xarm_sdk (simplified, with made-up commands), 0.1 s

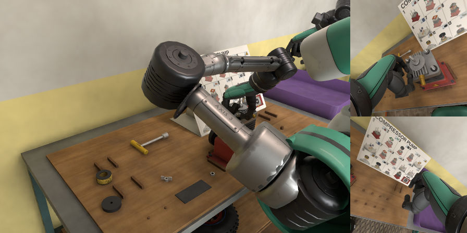R 416 -343 284, 0 1 -100, 100 -9 0, 12, tips 17 28 107, 18 66 108, 6 43 74, -10 41 66, -21 38 59. L 400 -11 182, 3 1 -100, -98 -20 -3, 8, tips 18 -30 107, 18 -62 108, 6 -43 74, -10 -40 66, -21 -39 59. Base. Camera -77 614 578, 69 -56 -46, -63 -78 1
right.set_servo_cartesian([415.7, -343.1, 283.9, 179.9, -0.6, 84.9])
right.set_gripper_position(106)
right.move_thumb(17.4, 27.7, 106.5)
right.move_index(17.6, 66.2, 108.1)
right.move_middle(6.3, 43.2, 73.9)
right.move_ring(-9.6, 40.5, 65.8)
right.move_little(-21.0, 38.5, 59.2)
left.set_servo_cartesian([399.9, -10.9, 181.7, -178.3, 0.2, -78.2])
left.set_gripper_position(69)
left.move_thumb(18.3, -29.9, 107.4)
left.move_index(18.3, -62.1, 107.9)
left.move_middle(6.1, -43.3, 74.1)
left.move_ring(-10.0, -40.4, 66.0)
left.move_little(-21.4, -39.5, 59.3)
base.move(0.0, 0.0, 0.0)

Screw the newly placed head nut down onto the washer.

right.set_servo_cartesian([415.7, -342.6, 284.0, 179.9, -0.6, 84.9])
right.set_gripper_position(107)
right.move_thumb(16.7, 28.1, 106.5)
right.move_middle(6.3, 43.2, 74.0)
right.move_ring(-9.7, 40.9, 65.1)
right.move_little(-20.7, 38.5, 59.3)
left.set_servo_cartesian([403.8, -4.2, 182.2, -178.3, 0.2, -78.0])
left.set_gripper_position(0)
left.move_thumb(18.0, -34.0, 105.5)
left.move_index(18.3, -62.0, 107.8)
left.move_middle(6.1, -43.5, 73.7)
left.move_ring(-10.0, -40.5, 66.2)
left.move_little(-21.1, -39.4, 59.2)
base.move(0.0, -0.1, 0.0)
